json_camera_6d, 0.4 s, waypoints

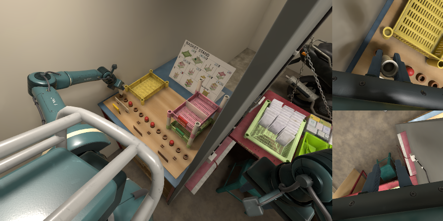R 210 208 388, -6 58 81, -59 -68 44, 32. L -301 -151 1052, 16 22 96, 90 38 -24, 23. Base. Camera 897, 5 -58 -82
{"right": {"position": [0.210, 0.208, 0.388], "rotation": [-0.807, 0.454, -0.377, -0.587, -0.678, 0.442], "gripper": 0.032}, "left": {"position": [-0.301, -0.151, 1.052], "rotation": [0.414, -0.900, 0.138, 0.896, 0.377, -0.235], "gripper": 0.023}, "base": [0.000, 0.000, 0.000]}

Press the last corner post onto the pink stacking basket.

{"right": {"position": [0.210, 0.208, 0.388], "rotation": [-0.807, 0.454, -0.377, -0.587, -0.678, 0.441], "gripper": 0.032}, "left": {"position": [-0.193, -0.112, 0.930], "rotation": [0.512, -0.852, 0.111, 0.835, 0.464, -0.296], "gripper": 0.000}, "base": [0.000, 0.000, 0.000]}
